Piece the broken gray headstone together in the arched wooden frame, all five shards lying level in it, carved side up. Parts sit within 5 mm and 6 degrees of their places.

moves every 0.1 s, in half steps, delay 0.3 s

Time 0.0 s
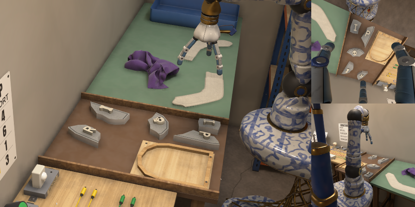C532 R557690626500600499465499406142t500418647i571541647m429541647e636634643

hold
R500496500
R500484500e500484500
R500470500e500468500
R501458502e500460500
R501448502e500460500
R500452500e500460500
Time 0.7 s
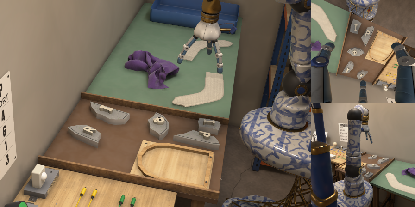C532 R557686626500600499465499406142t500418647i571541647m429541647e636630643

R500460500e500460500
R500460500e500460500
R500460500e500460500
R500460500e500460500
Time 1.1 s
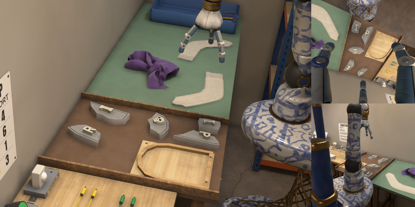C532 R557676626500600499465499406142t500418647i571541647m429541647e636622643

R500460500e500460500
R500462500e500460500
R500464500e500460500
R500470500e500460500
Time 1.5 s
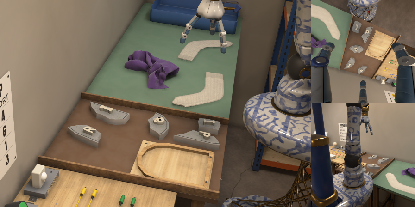C532 R557667626500600499465499406142t500418647i571541647m429541647e636613643

R500482500e500472500
hold
hold
hold
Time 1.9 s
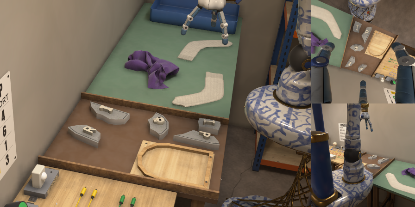C532 R557661626500600499465499406142t500418647i571541647m429541647e636605643

hold
hold
B500502501
B500508503
B501516507
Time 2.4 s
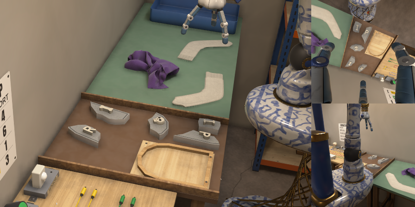C532 R557661626500600499465499406142t500418647i571541647m429541647e636605643

B501524510
B501531513
B501537515
B502542517
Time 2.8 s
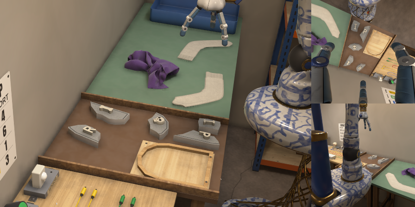C532 R555661618500600499467499406142t500418647i571541647m429541647e634605637

B502545518
B501547519
B501548520
B501547519
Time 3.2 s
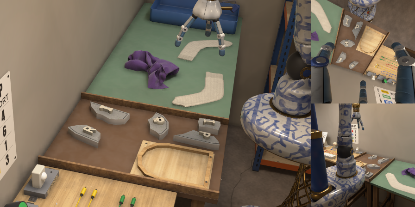C532 R549661596500600499471499404142t500418647i571541647m429541647e627605619

B501544518
B502540516
B502535514
B501528512
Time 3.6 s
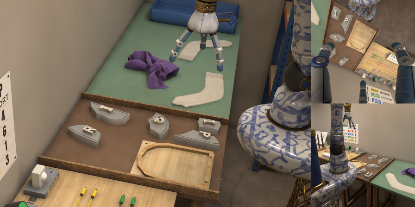C532 R545661570500600499477499403142t500418647i571541647m429541647e621605597

B500521509
B500513505
hold
hold
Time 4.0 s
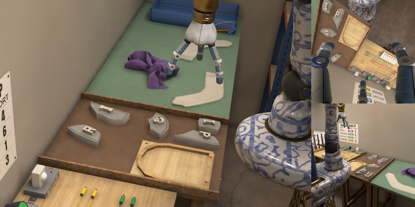C532 R543661554500600500481500402142t500418647i571541647m429541647e618605584

R501500504
hold
hold
hold
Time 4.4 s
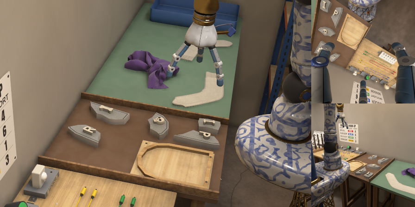C532 R543661553500600499481499402142t500418647i571541647m429541647e617605583

hold
hold
hold
hold
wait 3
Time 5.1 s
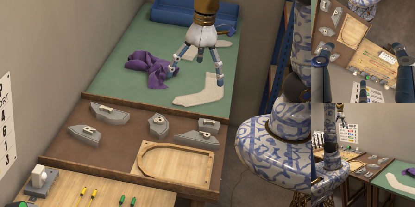C532 R543661553500600499481499402142t500418647i571541647m429541647e617605583

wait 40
R494506508t500501500i499500500m501500500
R488518521500498500500t500507500i494497500m506497500
R472538543500496500500t500512500i490494500m510494500
R460556564501494502500t500511500i491494500m509494500
R451568575501492502500t500509499i491495499m509495499
R448572580501492502500t500506500i491495500m509495500
R447574582501492504500t500505500i490495500m510495500
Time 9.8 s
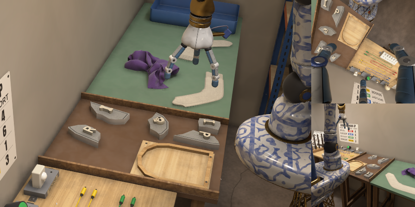C532 R538667559500600499483499401129t500427647i563536647m437536647e615605584

R445574583501492504500t500505500i490494500m510494500
R447572582503492501500t500507500i490494500m510494500
R447572582503494503500t500508500i490494500m510494500
R446574581501494504500t500508500i490494500m510494500
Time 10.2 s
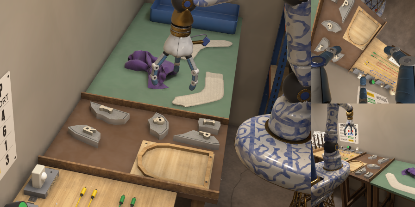C532 R526683577499600500489500401107t500436647i552530647m448530647e605608587

R447574582501492504500t500508500i490494500m510494500
R445574583501492504500t500508500i490494500m510494500
R444574581501492504500t500508500i490494500m511494500
R444574581501492504500t500510500i489494500m511494500
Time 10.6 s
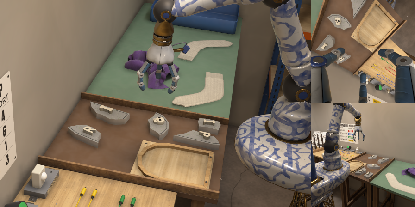C532 R515699595498600500494500400082t500445647i540523647m460523647e591614592

R447574582501492504500t500512500i491495500m506496500
R447574582501494504500t500512500i495497500m505497500
R444574581502494506500t500512500i497498500m503498500
R444574581504492505500t500501499i497498499m503498499
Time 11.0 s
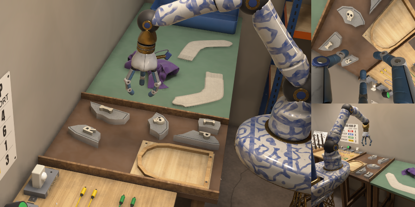C532 R502715613497600501501501400057t500456647i528516647m472516647e577626601

R445574583503492503500t500504499i493496498m508496498
R445574583501492504500t500505500i499500500m501500500
R446574581501494504500t500504500
R452572572501494504500t500504501i503502501
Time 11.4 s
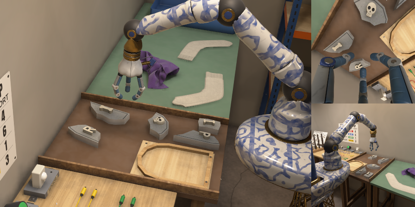C532 R491732631496600502507502400043t500466646i524514646m476514646e565643611

R458568560t500502500
R474554536503498503500m499500500
R488536516503498503500
R495516504
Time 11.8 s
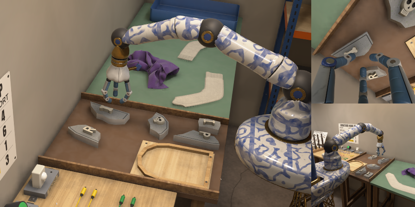C532 R480747647496600502512502401039t500471647i523514647m477514647e556671619

hold
hold
R500498500
hold
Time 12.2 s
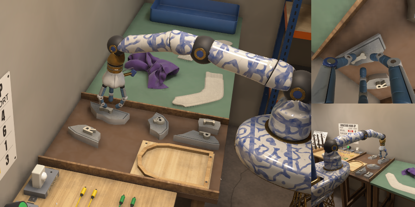C532 R477754651494600503513503401039t500472646i524514647m476514647e555677620

hold
hold
hold
hold
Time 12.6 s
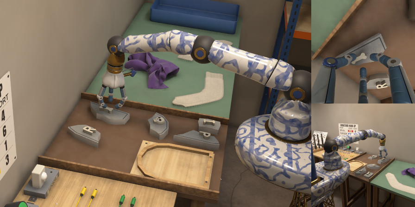C532 R477754651494600503513504401039t500472646i524514647m476514647e555676620

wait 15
R498508501501500502500t500505500i496497500m504498500
R497518503
R499526503i496497500m504498500
R500530500t500505500i495497500m504497500
R500524500i495497500m504497500
R500516500t500505500i495497500m504497500
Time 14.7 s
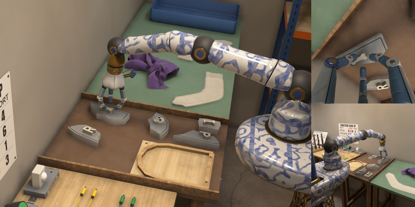C532 R477757651493600503513504401031t500477646i521512647m479512647e555679620

Rt500505500i495497500m505498500
Rt500505500i495497500m505498500
R500500500t500505500i495497500m505498500
Rt500499500i499500500m505497500
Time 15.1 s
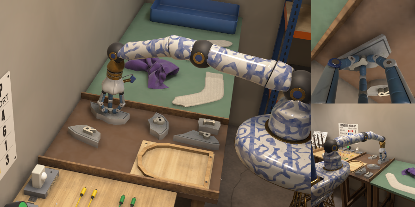C532 R477761651493600503513504401020t500482646i515509647m483509647e555681620

Rt500502499i497498498m503498498
Rt500505497i493496496m506496496
Rt500509496i488494494m509495494
Rt500510496i488493494m511494494
R500494500t500509496
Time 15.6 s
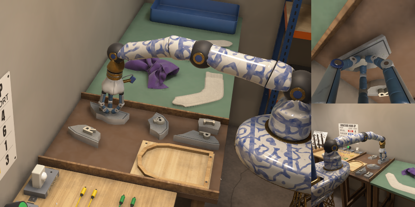C532 R477761651493600503513504401014t500484647i513507647m487507647e555681620

R500486500
R500470500
R500458500
R500454500
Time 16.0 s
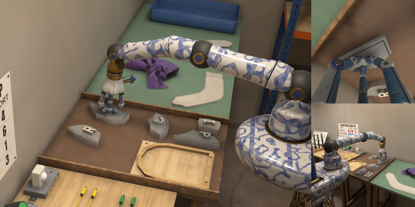C532 R477760651493600503513504401012t500486646i512507647m488507646e555680620

R500460500
R500476500
hold
hold
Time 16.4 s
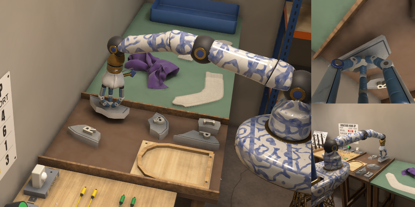C532 R477752651493600503513504401012t500486646i512507647m488507646e556675620

hold
hold
hold
hold
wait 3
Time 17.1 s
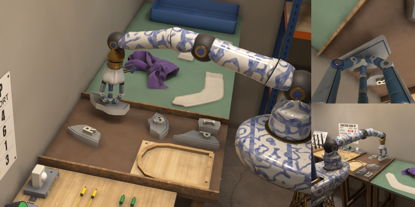C532 R477750651493600503513504401012t500486646i512507647m488507646e556674620

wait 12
R510488491498504501500
R520478479498510501500
R544474454500520500500i489492493
R568478432499532498500
R585484418499540498500e539380445
R590494414497542497500e537402440
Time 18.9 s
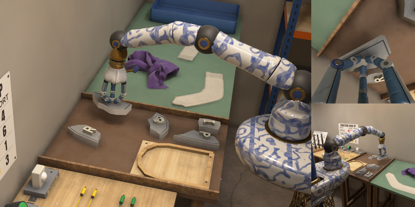C532 R481747646493600503504503400012t500486646i512507647m488507646e559660618

R590498414497542497500
R590498414499542496500
R589498412499542496500
R589498412498542494500
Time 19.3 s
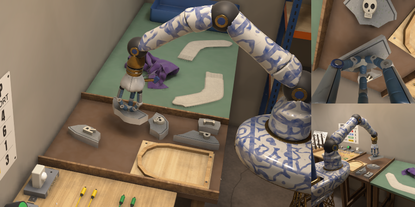C532 R500745628494600504473502404012t500486646i512506647m488507646e568637605

R588500415498542494500
R588500415499544496500
R587498413499544498500
R587498413499542498500
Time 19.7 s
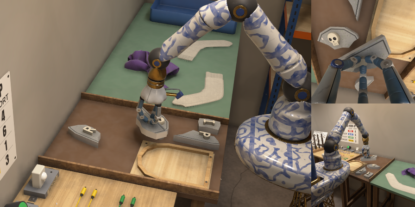C532 R520745609497600505444502417012t500486646i512506647m488507646e577624592

R588500415499542496500
R588500415499542496500
R587500417501542497500
R580504424501538497500
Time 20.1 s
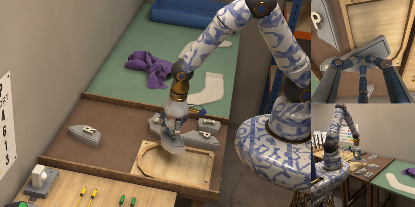C532 R540745591498600505420502440012t500486646i512506647m488507646e587617581

R557520444499528498500
R535538466499518498500
R515538482
R504528494499502498500
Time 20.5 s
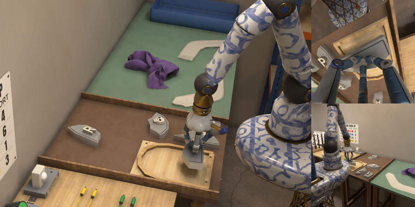C532 R556747575500600506407502464012t500486646i512506647m488507646e595614571

R500514500
R500504500
hold
hold
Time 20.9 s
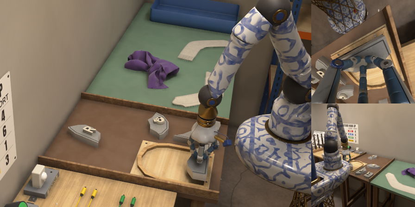C532 R558754573502600506405503468012t500486646i512506647m488507646e590617568

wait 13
Ri490492494m509495495
hold
hold
hold
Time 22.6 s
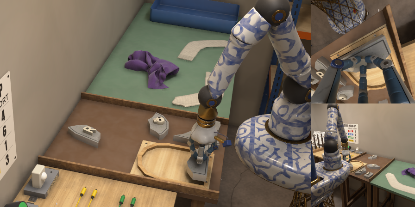C532 R558754572501600505405503467012t500486646i512506647m488507646e590617568

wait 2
R496504499498502501500
R491508499498504501500
R493514498
R497520499500502500500
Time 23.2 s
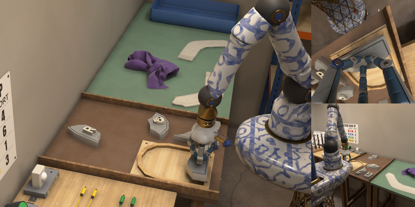C532 R558754572501600505405503468012t500486646i512506647m488507646e590617569

R500516500
R500510500
R502508499
R502508499
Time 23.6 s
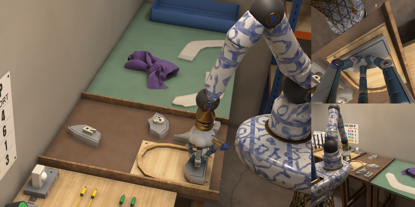C532 R557758572501600505405503470012t500486646i512506647m488507646e586620568

R502506499
R502504499
R503502501
hold
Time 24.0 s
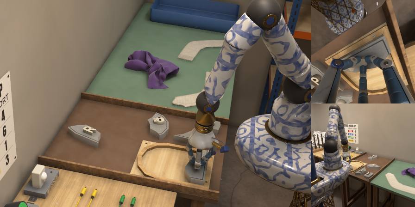C532 R557759572501600505405503470012t500486646i512506647m488507646e585621568

hold
hold
hold
hold
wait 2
